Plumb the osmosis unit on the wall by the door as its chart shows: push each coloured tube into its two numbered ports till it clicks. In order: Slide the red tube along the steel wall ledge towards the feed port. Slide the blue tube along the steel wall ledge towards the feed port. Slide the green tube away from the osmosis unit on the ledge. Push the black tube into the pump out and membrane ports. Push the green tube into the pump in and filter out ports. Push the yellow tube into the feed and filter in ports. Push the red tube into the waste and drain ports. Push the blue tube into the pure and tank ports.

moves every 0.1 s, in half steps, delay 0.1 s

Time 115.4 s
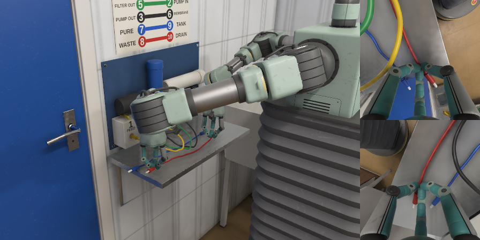C523 R536647564497600498425499566001t500489646i508504646m499506642e593558598 L480647501502600503582500442001t500511646i504495644m494495643e486571431

R513484492t500516491i480489486m510490492 L513484492500500500500
Ri481489486 L505492497
Rm509490492
Ri481489487
hold
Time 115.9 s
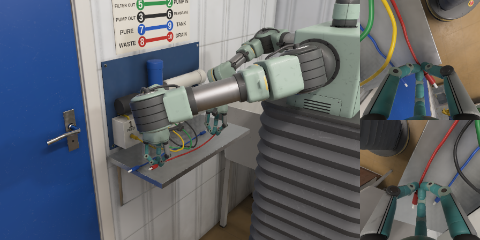C523 R538645563497600498425500566001t500489646i508504646m499506642e594557599 L481645500502600503582500442001t500511646i504495644m494495643e486570430

hold
Rm509490493
Rt500515492i482490487
hold
Rm508490493
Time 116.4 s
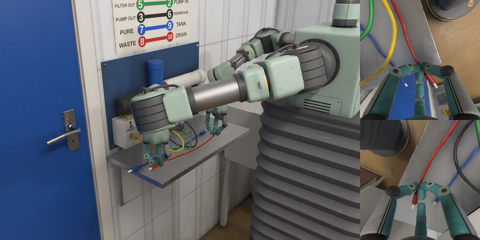C523 R538645563497600498425500566001t500489646i508505646m499506642e594557599 L481645500502600503582500442001t500511646i504495644m494495643e486570430

R505498497t500517490i479488485m511489491 L507496498
R516494490499494502500t500519489i478487483m513488489 L518494489502506501500
R528490479499488502500i477487483 L533490477502516501500
R546482468499478504500 L551482464504528499500
R556474461498470506500 L567472460506538500500
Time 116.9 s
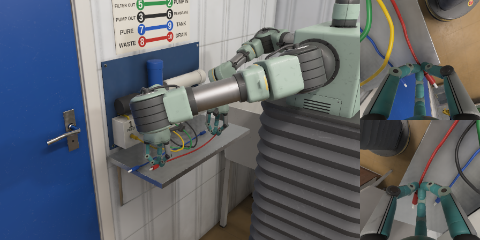C523 R540644561497600497422499563001t500489646i508504646m499506642e595556600 L485644498502600503578500437001t500511646i504495644m494495643e487570427

R555462471496464507500 L570460478508546501500
R544452487496462507500 L566452504509550499500
R532444506496462507500 L556444528509552499500
R524444516498462508500 L551442545509552499500
R521448526498460508500 L552446561509552499500
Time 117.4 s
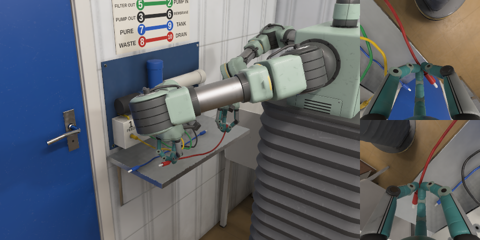C523 R548636558493600494409496542001t500489646i508504646m499506642e603552604 L496636498505600508554504416001t500511646i504495643m494495643e487567424

R521456534498460508500 L555454576509552499500t500482489
R520468542496460507500 L561468593508552501500
R517478552496462507500 L566478609508552501500
R517486558498462508500 L569486619509552499500
R517490560498462508500 L572490624509550499500
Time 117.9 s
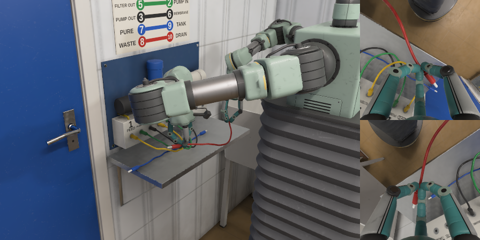C523 R551630566490599489402492517001t500489646i508504646m499506642e613550609 L507630515508599511523509403001t500511646i504495643m493495643e485567441

R516492562498460508500 L572490624509550499500
R517492560498460508500 L572490624511550499500
R515492559498460508500 L570490623510552501500
R515492557497462510500 L570492623511552499500
R510492560497462510500 L566492624511552499500e546526626
